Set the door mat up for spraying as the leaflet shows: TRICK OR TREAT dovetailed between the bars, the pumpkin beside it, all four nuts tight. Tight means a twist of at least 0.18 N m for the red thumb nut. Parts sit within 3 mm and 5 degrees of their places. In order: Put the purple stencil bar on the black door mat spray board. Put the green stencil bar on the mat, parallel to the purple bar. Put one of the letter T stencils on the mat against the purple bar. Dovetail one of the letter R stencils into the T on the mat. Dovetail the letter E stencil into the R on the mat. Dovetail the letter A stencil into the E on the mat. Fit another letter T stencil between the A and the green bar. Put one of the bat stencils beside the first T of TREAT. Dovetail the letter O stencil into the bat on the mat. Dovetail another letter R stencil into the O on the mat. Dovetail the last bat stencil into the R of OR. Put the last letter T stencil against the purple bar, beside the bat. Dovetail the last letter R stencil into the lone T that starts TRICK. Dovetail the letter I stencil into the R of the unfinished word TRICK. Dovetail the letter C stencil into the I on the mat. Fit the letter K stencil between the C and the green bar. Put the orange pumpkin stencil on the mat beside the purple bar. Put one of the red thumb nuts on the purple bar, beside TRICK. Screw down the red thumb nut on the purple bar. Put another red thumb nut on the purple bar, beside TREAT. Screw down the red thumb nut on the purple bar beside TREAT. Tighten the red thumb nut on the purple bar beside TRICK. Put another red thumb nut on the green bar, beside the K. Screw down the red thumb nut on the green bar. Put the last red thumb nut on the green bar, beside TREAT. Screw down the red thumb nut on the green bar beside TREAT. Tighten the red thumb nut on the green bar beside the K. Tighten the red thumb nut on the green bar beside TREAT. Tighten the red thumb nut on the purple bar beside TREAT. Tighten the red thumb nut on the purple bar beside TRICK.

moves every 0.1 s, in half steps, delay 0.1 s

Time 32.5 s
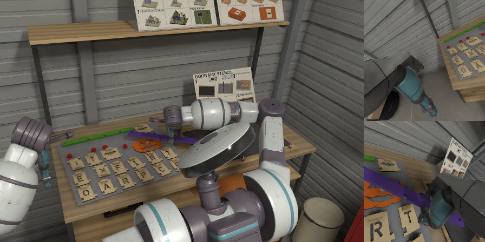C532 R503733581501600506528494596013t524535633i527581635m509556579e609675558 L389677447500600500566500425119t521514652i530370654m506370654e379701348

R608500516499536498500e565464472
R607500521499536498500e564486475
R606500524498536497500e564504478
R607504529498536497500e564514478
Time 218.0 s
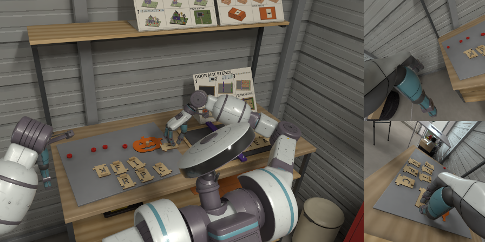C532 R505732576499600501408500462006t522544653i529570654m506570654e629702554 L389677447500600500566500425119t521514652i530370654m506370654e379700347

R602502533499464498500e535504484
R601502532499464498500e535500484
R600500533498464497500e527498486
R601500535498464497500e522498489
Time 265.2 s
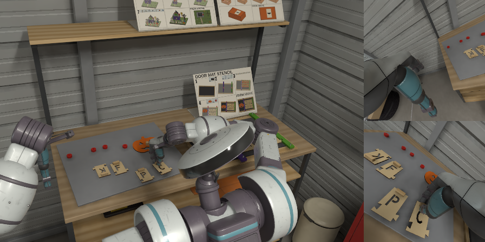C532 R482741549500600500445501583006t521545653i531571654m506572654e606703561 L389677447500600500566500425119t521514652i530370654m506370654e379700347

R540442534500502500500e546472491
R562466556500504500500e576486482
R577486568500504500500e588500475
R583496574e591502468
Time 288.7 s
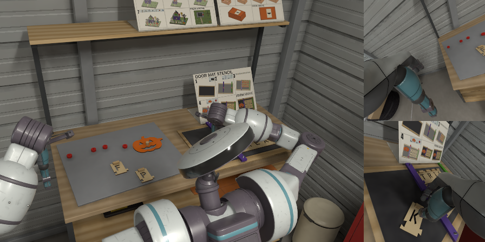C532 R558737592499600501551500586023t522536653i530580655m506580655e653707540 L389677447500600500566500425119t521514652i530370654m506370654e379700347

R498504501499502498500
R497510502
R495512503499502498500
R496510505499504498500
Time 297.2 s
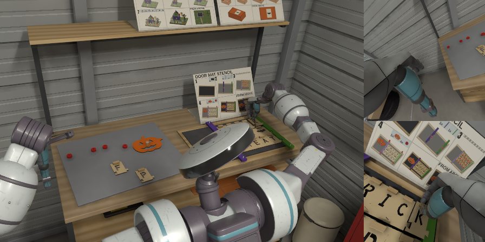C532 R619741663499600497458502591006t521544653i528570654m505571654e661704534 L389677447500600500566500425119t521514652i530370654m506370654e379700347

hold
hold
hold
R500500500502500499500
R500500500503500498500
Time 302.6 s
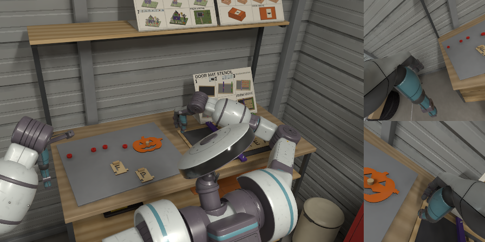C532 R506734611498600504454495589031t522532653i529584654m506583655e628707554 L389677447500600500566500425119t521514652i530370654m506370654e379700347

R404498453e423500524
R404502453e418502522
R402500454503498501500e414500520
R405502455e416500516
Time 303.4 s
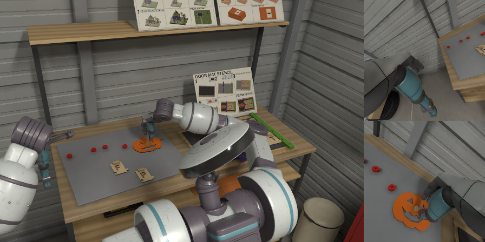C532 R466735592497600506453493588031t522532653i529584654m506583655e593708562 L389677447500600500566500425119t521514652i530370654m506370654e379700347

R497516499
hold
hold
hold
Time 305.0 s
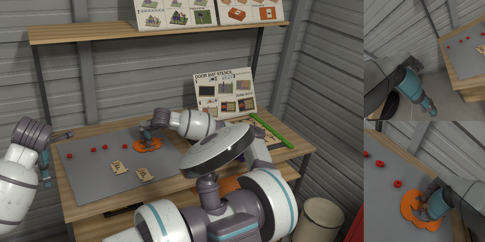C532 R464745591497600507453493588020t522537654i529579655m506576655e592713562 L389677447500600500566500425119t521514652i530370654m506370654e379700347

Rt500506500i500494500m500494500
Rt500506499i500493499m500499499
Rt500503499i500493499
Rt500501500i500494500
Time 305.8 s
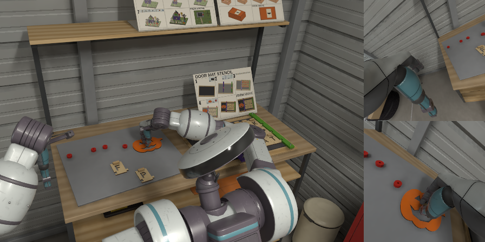C532 R464745591497600507453493588007t522542654i529567655m506573655e592713562 L389677447500600500566500425119t521514652i530370654m506370654e379700347

R500500500
R500486500t501516495i500494498
R503466501t500513495i499495498e499478503
R513444502m500489496e509466504
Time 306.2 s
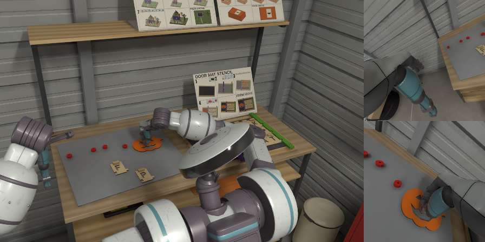C532 R464744591497600507453492588000t523547652i530561652m506575655e592713562 L389677447500600500566500425119t521514652i530370654m506370654e379700347

R529432501t500516494i499493497m500488496e524466502
R560448503500502500500e552478496
R588470505t501518494i500493497e578488490
R605492506500502500500t501520493i500492496m502488495e597498483
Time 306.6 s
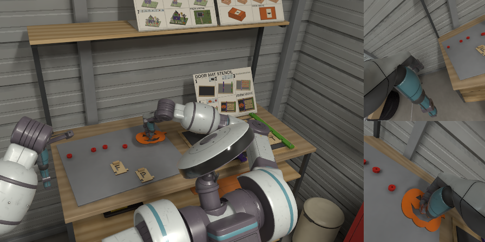C532 R471732592497600507453492588000t522547652i529561652m505574655e598707562 L389677447500600500566500425119t521514652i530370654m506370654e379700347

R609498506500504500500t501522492i500490496e603498477
R608500504m502487494e604500471
R606498505499502498500e600498467
R607500507499502498500m501486494e601496462
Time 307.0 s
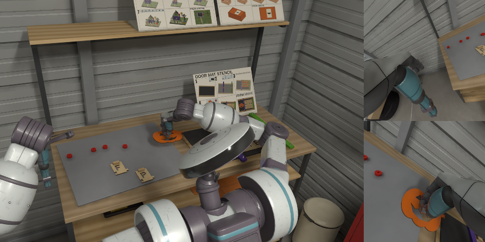C532 R494731593496600508455491589000t523547653i530561652m506574656e620706557 L389677447500600500566500425119t521514652i530370654m506370654e379700347

R609500506499502498500e598494457
R609500506499504498500e599494451
R609500506e596492446
R609500506e595490440
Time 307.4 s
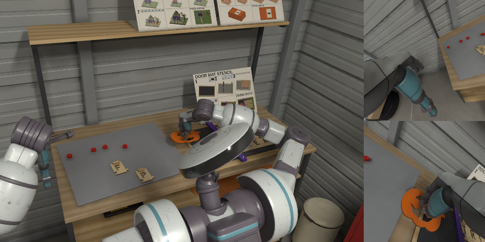C532 R518731594497600508457491590000t523547653i531560652m506574656e642705548 L389677447500600500566500425119t521514652i530370654m506370654e379700347

R606500505500502500500e590488436
R596512504500504500500e577490439
R580526505
R549532503
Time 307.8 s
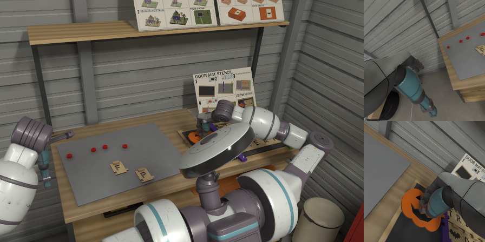C532 R540732595497600509458491590000t523547653i531560652m506574656e661703534 L389677447500600500566500425119t521514652i530370654m506370654e379700347

R520532502
R503522501
hold
hold
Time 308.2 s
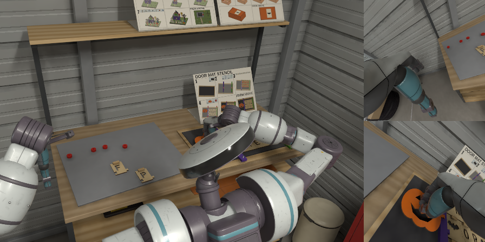C532 R547738595497600508458491591000t523547653i531560652m506574656e667704529 L389677447500600500566500425119t521514652i530370654m506370654e379700347

hold
R500502500502496499500t499522491i498490495m501486493
R497504499506488499500
R498506497508488498500
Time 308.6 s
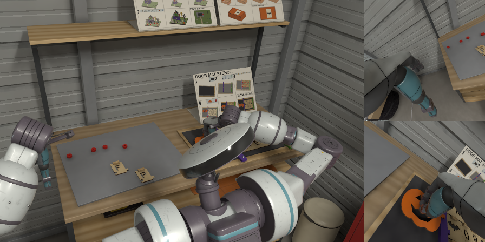C532 R547739595498600509456491590000t522547653i529560652m505574655e667704529 L389677447500600500566500425119t521514652i530370654m506370654e379700347

R501508497
R500510500500498500500
R498512501
R500512500
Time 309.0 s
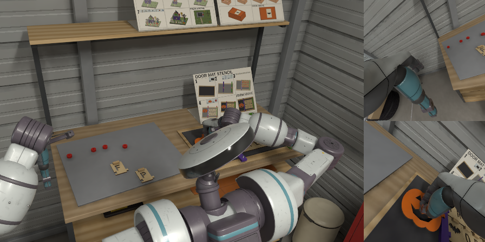C532 R547740595498599512452489587000t522547653i529560652m505573655e668704527 L389677447500600500566500425119t521514652i530370654m506370654e379700347

R500510500
R500508500
R500500500
hold
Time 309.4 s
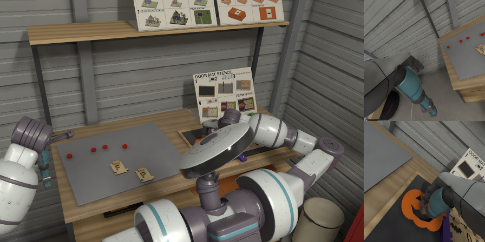C532 R547742595498599512452489587000t522546653i529560652m505573655e668705527 L389677447500600500566500425119t521514652i530370654m506370654e379700347

R500500500
hold
hold
hold
R500496500
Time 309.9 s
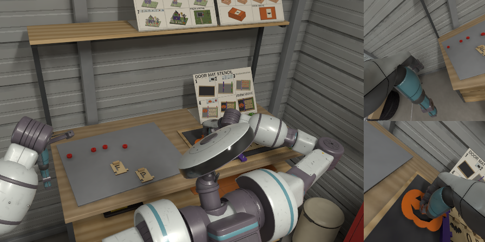C532 R547741595498599512452489587000t522546653i529560652m505573655e668705527 L389677447500600500566500425119t521514652i530370654m506370654e379700347

R500492500
R500488500
R500488500
R500488500
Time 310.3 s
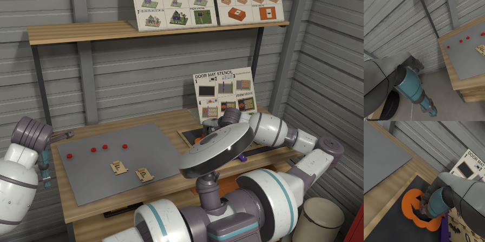C532 R547740595498599512452489587000t522546653i529560652m505573655e668704527 L389677447500600500566500425119t521514652i530370654m506370654e379700347

R500490500
hold
hold
hold
R498500501500502500500
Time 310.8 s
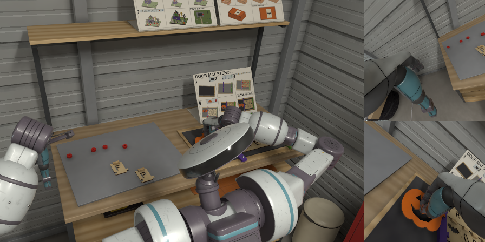C532 R547738595498599511452489587000t522546653i529560652m505573655e668704528 L389677447500600500566500425119t521514652i530370654m506370654e379700347

R497502502498506501500
R496506500497506502500
R498510501
R500512500
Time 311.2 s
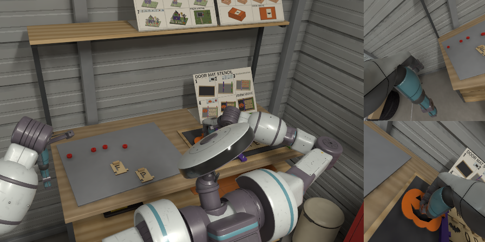C532 R546739595497599510455490589000t522546653i529560652m505573655e667704528 L389677447500600500566500425119t521514652i530370654m506370654e379700347

R500512500
R500512500
R500510500
R502508499
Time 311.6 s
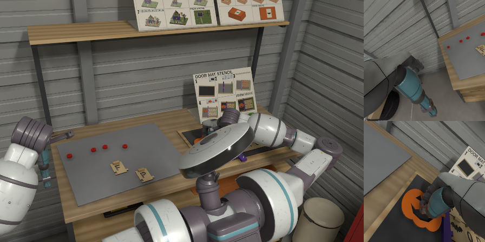C532 R546742595498599510455490589000t522546653i529560652m505573655e667705528 L389677447500600500566500425119t521514652i530370654m506370654e379700347

R502506499t500522492m501485493
R500504500
R500502500
R500502500
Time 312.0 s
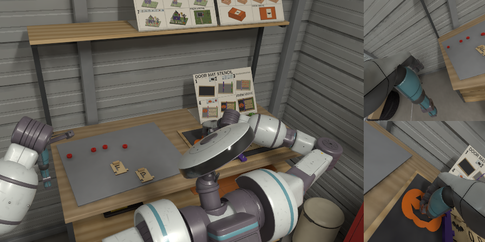C532 R546743595498599510455490589000t521546653i529560652m504573655e668705528 L389677447500600500566500425119t521514652i530370654m506370654e379700347

hold
R500500500
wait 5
Rt500521493m502486494
Rt500510497i500495498m501493497
Rt500500499i500501500m500499500
Rt500499500m500501500
Ri500501500
Rt500499500i500501500m500501499
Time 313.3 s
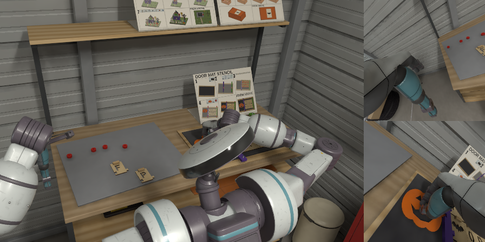C532 R546743595498599510455490589003t521545653i529561652m504575656e668705528 L389677447500600500566500425119t521514652i530370654m506370654e379700347

R501500502i500502500m500501499
Rt500495500i500507500m500504499
Rt500490500i500518502m501508499
Rt500487500i501522502
Rt500488500i501513502m501503500
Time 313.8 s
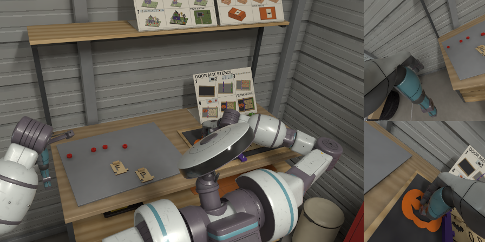C532 R546743595498599510455490589013t521541653i529569653m504579654e668705528 L389677447500600500566500425119t521514652i530370654m506370654e379700347

Rt500491500
Ri500499500
Ri500499500m501499500
R500500500t501498501
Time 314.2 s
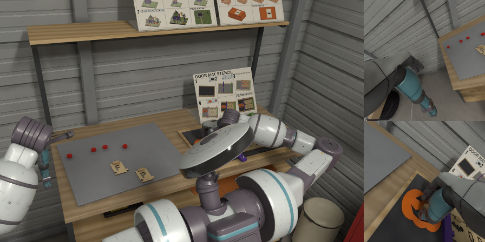C532 R546743595498599510455490589032t521530652i530582655m505583654e668705528 L389677447500600500566500425119t521514652i530370654m506370654e379700347

R500498500t501499501
R500496500t501497501i500503500m500503500
R499486498
R497474499t500501500
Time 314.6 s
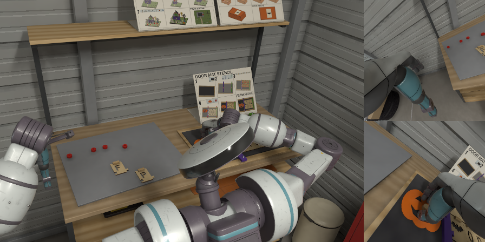C532 R546742595498599510455490589035t522528653i529583655m506583654e668705528 L389677447500600500566500425119t521514652i530370654m506370654e379700347

R480462498t499503500
R456456497
R428466493499502498500
R406486492496502498500t500501500e417508567
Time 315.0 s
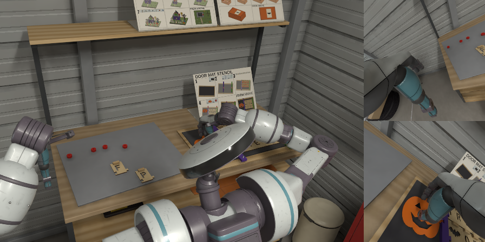C532 R540734594497599510456490589035t521530653i529585655m506585654e663705532 L389677447500600500566500425119t521514652i530370654m506370654e379700347

R393498490e402510569
R392500489499500498500e400510563
R394500487497500499500e399510557
R395500489497502499500e396506552
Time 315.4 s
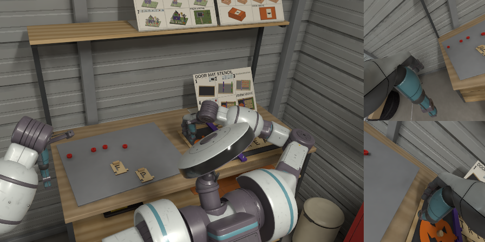C532 R517733592499600507456493590034t521530653i529585655m506585654e644707546 L389677447500600500566500425119t521514652i530370654m506370654e379700347

R392500489e393506547
R392500489499500498500e391504541
R392500489497500499500e394502534
R393500490e393498528
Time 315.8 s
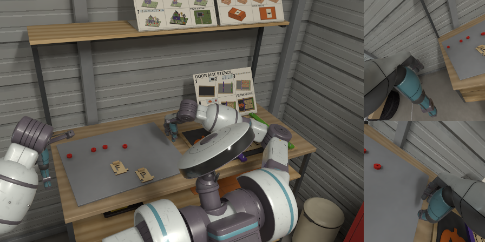C532 R494733590500600505457496590034t521530653i529585655m506585654e621708557 L389677447500600500566500425119t521514652i530370654m506370654e379700347

R395500489498502501500e394498522
R394500487e394498518
R392500489499500498500e391494513
R392500489499500498500e389496507
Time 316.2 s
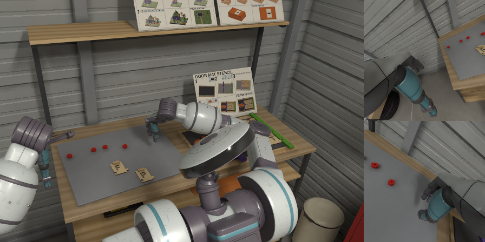C532 R471733588500600503458497591034t521530653i529585655m506585654e597708562 L389677447500600500566500425119t521514652i530370654m506370654e379700347

R395500489498502501500e395496501
R395502489498502501500e399496496
R402508489e406496492
R415522491500500500500e421504490
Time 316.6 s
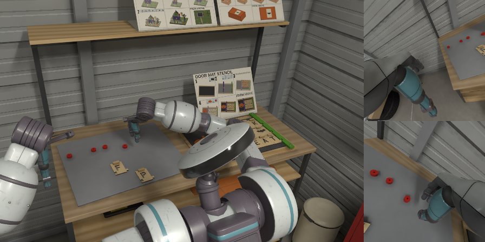C532 R448733585501600500459500591034t521530653i529585655m506585654e573707562 L389677447500600500566500425119t521514652i530370654m506370654e379700347

R440532494e450514491
R473536498e481518495
R496526500
R503512501499500503500
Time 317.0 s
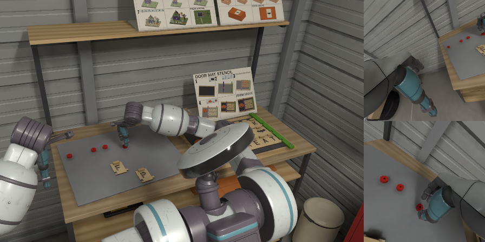C532 R437740584502600500459500591034t521530653i529585655m506585654e561708560 L389677447500600500566500425119t521514652i530370654m506370654e379700347

hold
hold
hold
R500504500
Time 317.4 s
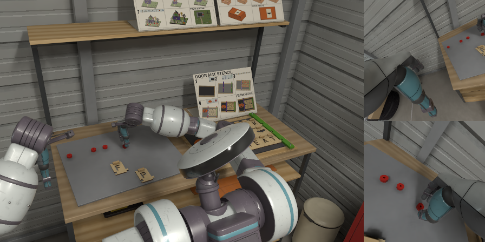C532 R437740584501600500459500591034t521530653i529585655m506585654e561709560 L389677447500600500566500425119t521514652i530370654m506370654e379700347

R500508500
R498510501
R498512501
R498512501
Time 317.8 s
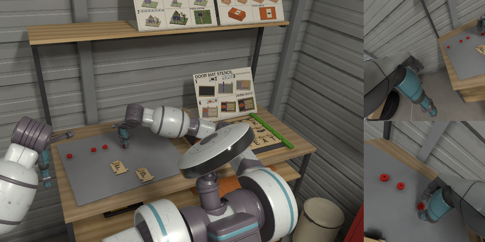C532 R437742584501600500459500591034t521530653i529585655m506585654e561710560 L389677447500600500566500425119t521514652i530370654m506370654e379700347

R500512500
R500510500
R500508500
R498508501
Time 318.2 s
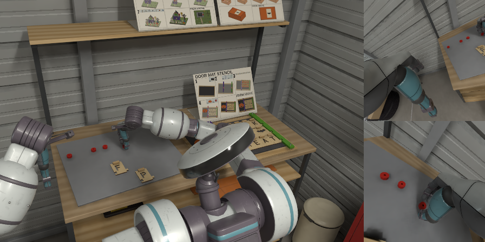C532 R437745584501600500459500591034t521530653i529585655m506585654e561712560 L389677447500600500566500425119t521514652i530370654m506370654e379700347

R500510500
R500510500
R500510500
R500508500
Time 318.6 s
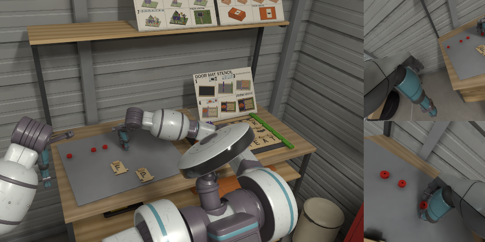C532 R437747584501600500459500591034t521530653i529585655m506585654e561713560 L389677447500600500566500425119t521514652i530370654m506370654e379700347

R500500500
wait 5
Rt500501500
Rt500504500i500497500m500497500
Rt500508500i500493500m500493500
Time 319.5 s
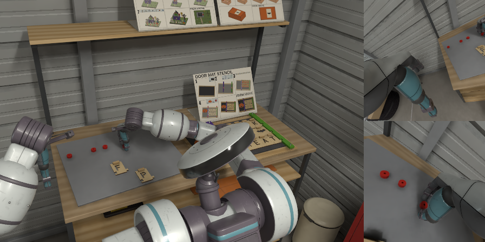C532 R437747584501600500459500591033t521531653i529585654m506585654e561713560 L389677447500600500566500425119t521514652i530370654m506370654e379700347

Rt500510500i500490500m500490500
Rt500505499i500497500m500499500
Rt501514496i500492497m500497498
Rt503522492i500486495m500495497
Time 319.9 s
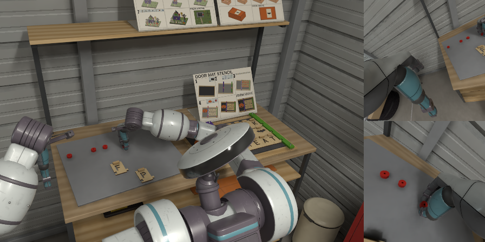C532 R437747584501600500459500591020t521538653i529579655m506578654e561713560 L389677447500600500566500425119t521514652i530370654m506370654e379700347

R500490500t503523492i500484494
R500474500i500483494m500495498
R507454503i499482494
R519436507
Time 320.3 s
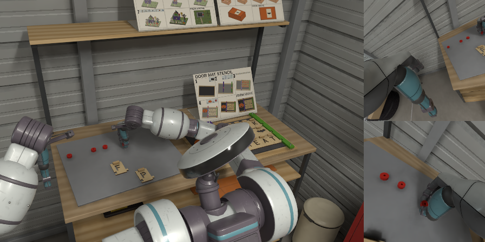C532 R437743584501600500459500591014t521542652i531578654m506576653e561712560 L389677447500600500566500425119t521514652i530370654m506370654e379700347

R542438519500496500500m501495499e538468509
R571460532500492500500e573480512
R592484542500490500500e591498510
R598494546500490500500e597506506
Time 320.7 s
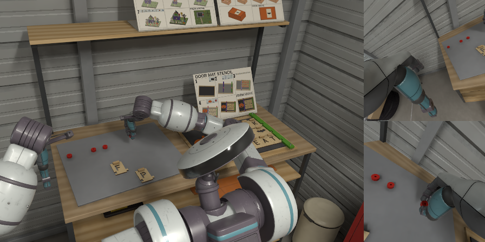C532 R448733589501600501455500589012t522543652i530576654m506576653e569707562 L389677447500600500566500425119t521514652i530370654m506370654e379700347

R601498546500490500500i499487495m500494497e602506501
R600500544498490501500e601506497
R598500545497490499500e601504492
R599500547499490498500e594502489
